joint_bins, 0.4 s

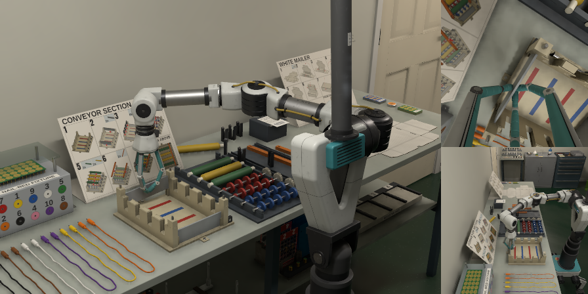R joints 101 -11 -100 40 -80 86 50, 634 194 61, 2 0 -100, -100 1 -2, 2, tips 0 -10 199, 5 4 199, -4 4 199. Torso joints 275. Base. Camera -959 1291 1033, 69 -61 -39, -66 -75 1

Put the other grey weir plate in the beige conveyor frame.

127 128 128 128 128 127 128 0 128 128 128 128 128 128 127 129 128 128 128 128 128
